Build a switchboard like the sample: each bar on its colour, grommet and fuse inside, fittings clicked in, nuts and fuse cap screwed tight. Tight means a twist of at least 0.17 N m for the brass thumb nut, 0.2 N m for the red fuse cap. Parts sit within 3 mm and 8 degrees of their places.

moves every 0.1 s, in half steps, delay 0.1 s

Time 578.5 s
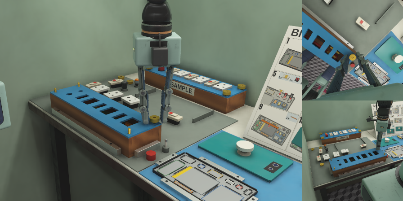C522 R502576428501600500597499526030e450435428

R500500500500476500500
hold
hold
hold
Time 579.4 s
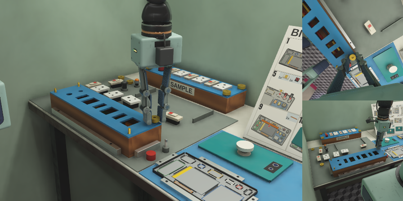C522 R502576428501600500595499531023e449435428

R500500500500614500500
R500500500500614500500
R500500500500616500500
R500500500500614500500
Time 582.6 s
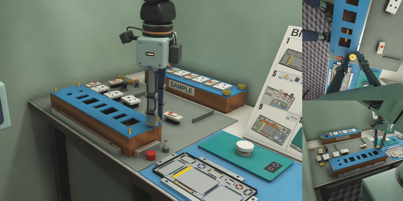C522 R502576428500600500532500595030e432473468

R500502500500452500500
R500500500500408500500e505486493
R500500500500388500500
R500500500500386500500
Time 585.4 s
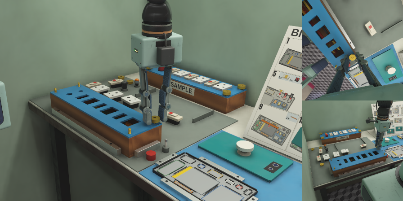C522 R502576428501600500587499550024e449435428

R502500501500498500500
hold
hold
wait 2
R503500500500548500500
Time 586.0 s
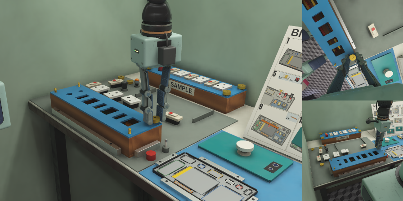C522 R502576428501600500585499553023e450435427

R503500500500596500500
R500500500500614500500
R500500500500616500500e478522548
R500500500500616500500
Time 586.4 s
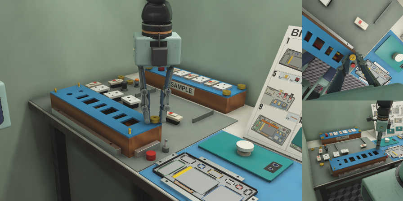C522 R502576428501600500600499500023e447437433

R500500500499616502500
R500500500499614502500
R498500499500614500500
R498500499500614500500
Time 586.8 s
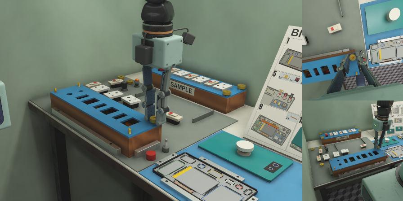C522 R502576428501600500564500423023e443442443

R497500500499616502500
R499500502499616502500
R499500502500614500500
R499500502500614500500
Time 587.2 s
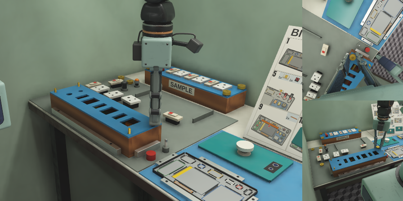C522 R502576428500600500485500401023e440448450

R499500502500614500500e482538536
R499500502499616502500
R500500503499614502500
R500500503500614500500
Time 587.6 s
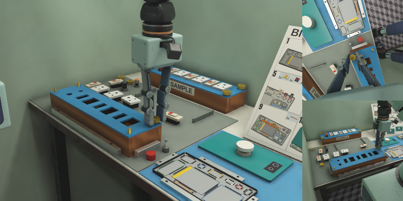C522 R502576428500600500415500448023e436456458

R500500503500614500500
R500500503500614500500e489534522
R502500504500614500500
R502500504500614500500
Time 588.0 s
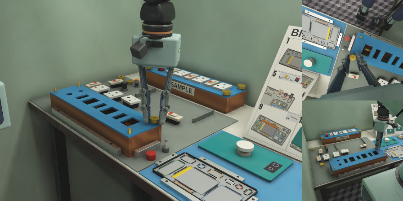C522 R502576428500600500405500530023e434463463

R503500502500614500500
R503500502500616500500e494530515
R503500502501616498500
R503500502500616497500
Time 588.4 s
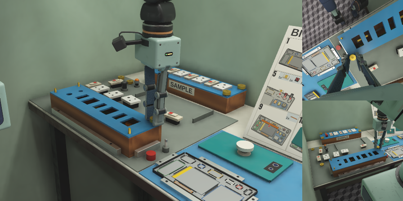C522 R502576428499600500460500592023e432469466

R504500501498606499500e495524511
R504500501500568500500
hold
hold
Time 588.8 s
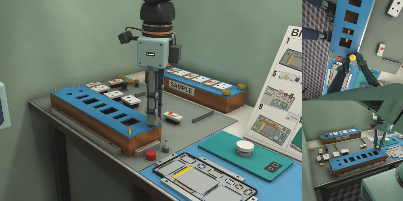C522 R502576428500600500530500595023e431474468

hold
R504500501501500498510
R504500501500500500507
hold
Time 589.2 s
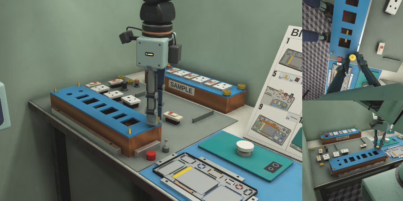C522 R502576428500600501532499595028e431474468

hold
R500500497501474498500
R500500500501430498500e501488496
R500500500498398499500
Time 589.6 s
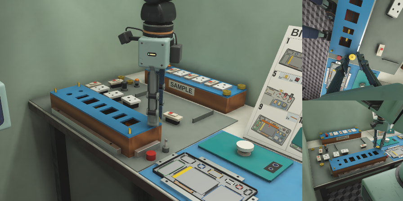C522 R502576428500600501518499598030e432473468

R500502500498388499500
R500500500500386500500
R498500499499388502500e507476487
R500500500500388500500
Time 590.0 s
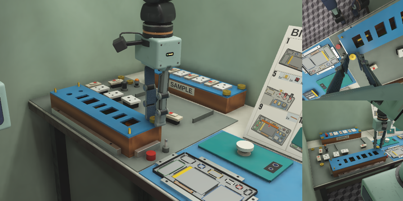C522 R502576428500600500440500580030e433468465

R500500500500386500500e508476486
R500500500500386500500
R500500500500386500500
R500500500500388500500
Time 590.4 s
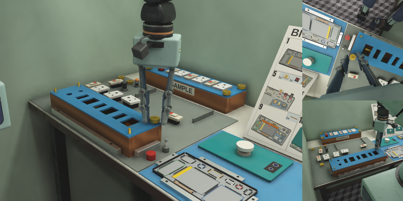C522 R502576428500600500400500507030e434462462

R500500500500386500500e508472479
R500500500500388500500
R500498500500388500500
R500498500500388500500
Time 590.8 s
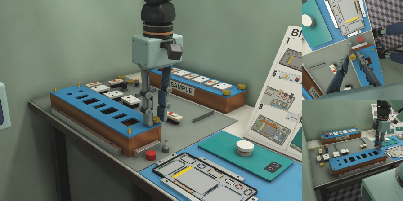C522 R502576428500600500428500430030e437456457

R499500502500386500500
R500500500500388500500e513472472
R500500500500388500500
R500500500500386500500
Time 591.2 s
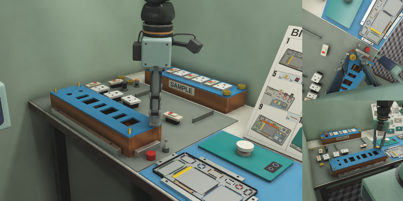C522 R502576428500600499505499400030e440449450

R500500500500388500500
R500500500500388500500
R500500500500388500500
R500498500500412500484
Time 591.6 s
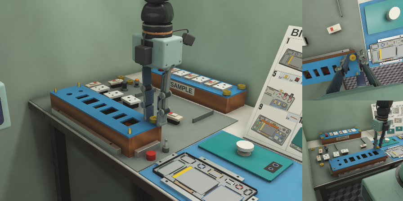C522 R502576428501600499578499437030e443443442

R500498500502458501500
R500500500502490501500
hold
hold
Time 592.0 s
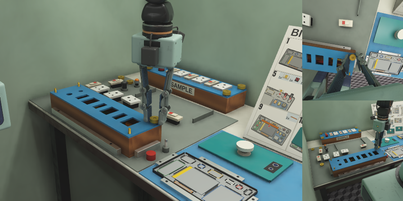C522 R502576428500600500593500463023e445440438

hold
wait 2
R500502500500548500500
R500502500500598500500
R500502500500614500500
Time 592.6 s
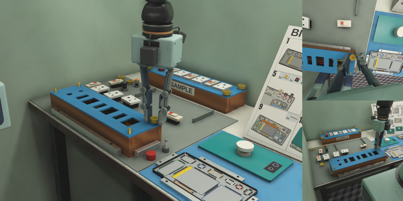C522 R502576428500600500587500450023e445441439

R500502500500616500500e478534548
R499502502500618500500
R499502502499618502500
R499502502499616502500
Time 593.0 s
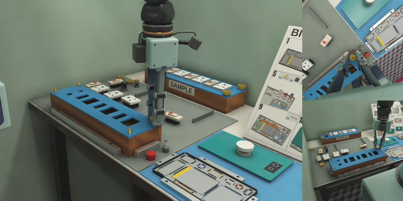C522 R502576428501600500518500402023e440447448

R499502502500614500500
R498502503498618499500
R498502503498618499500
R499502504500616500500
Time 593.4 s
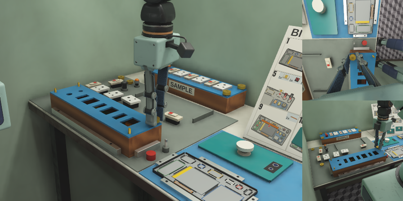C522 R502576428501600500437500422023e437454455

R499502504502616501500e489538529
R499502504502616501500
R501502506500616500500
R501500506500618500500
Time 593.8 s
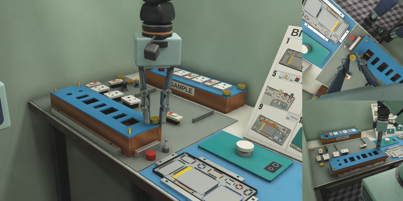C522 R502576428500600500400500498023e434461461

R501500506500616500500e492532519
R502500504501616498500
R502500504501616498500
R502500504501618498500e492528514
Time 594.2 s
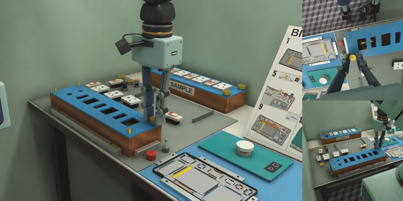C522 R502576428500600499434500575023e433468465

R502500504501610498500
R499500502500568500500
R499500502
hold
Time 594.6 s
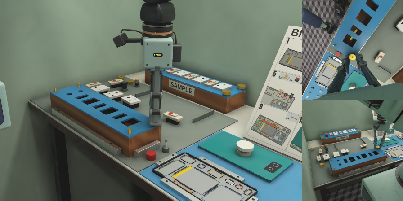C522 R502576428501600500500500600022e431472468

R499500502502502501500
hold
hold
R499500502500530500500
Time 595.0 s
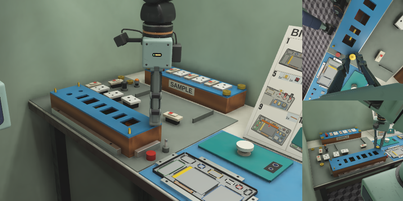C522 R502576428500600500502500600021e432472468

R499500502500556500500e495514507
R499500502500544500500
hold
hold
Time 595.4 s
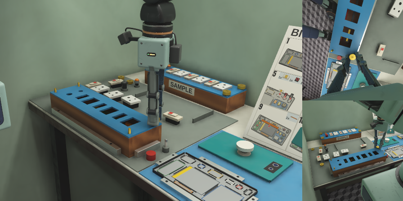C522 R502576428500600500527500596022e431474468

hold
hold
Re497518508
Re492550519
Re488572523
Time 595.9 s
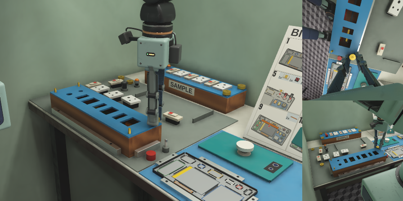C522 R502576428500600500528500596022e431476469

Re489584522
R502500501e489586519
R502500501501502498500e493588513
Re495588511
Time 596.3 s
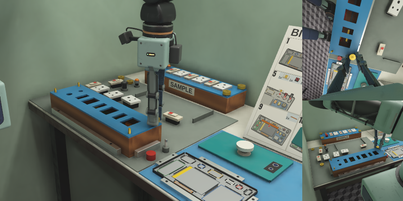C522 R502576428500600500528500596022e429492474

Re496588502
Re500584497
Re500586493
Re505588486
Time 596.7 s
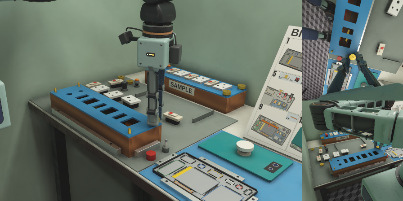C522 R502576428500600500528500596022e428511474

Re504584484
R504500501e508582479
Re511578474
R503500502500508500500
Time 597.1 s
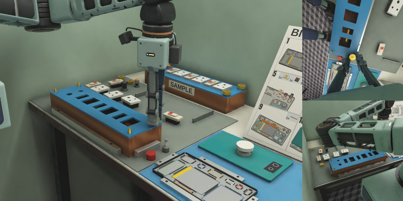C522 R502576428500600500528500596022e429529471

R503500502500518500500
R502500501501524498500e496478509
R502500501501524498500e493470513
R502500501501526498500e495460514
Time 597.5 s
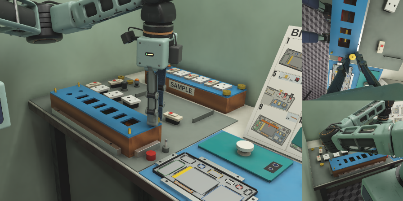C522 R502576428500600500537500593022e430533470

R501498498503524500500e494402525
R498500499503518500500e490368527
R496500499e492410514
Re497464505
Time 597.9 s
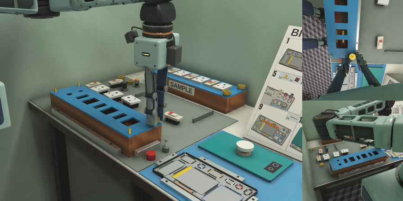C522 R502576428501600501550499587023e428516474

hold
hold
hold
R497500500502502501510
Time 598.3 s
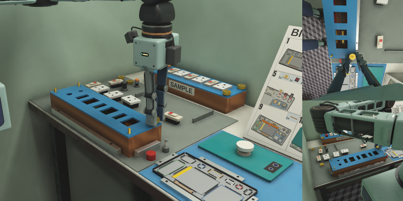C522 R502576428501600501551499586023e428512475

R497500500502502501507
hold
hold
hold
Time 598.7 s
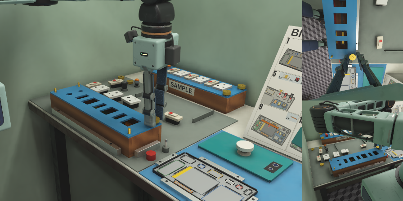C522 R502576428501600501551498586030e428511475

hold
hold
R503484502497482500500
R504468505497456500500e500492500
R504454505497424500500e503484500
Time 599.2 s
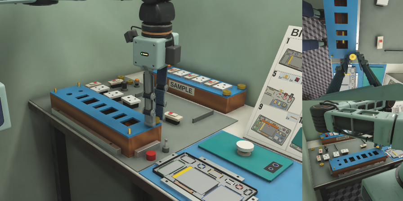C522 R502575428501600501547499588030e428511475

R506452509500402500500e504476501
R511452515500390500500e508470499
R515452523500384500500
R519462528500386500500e503472500
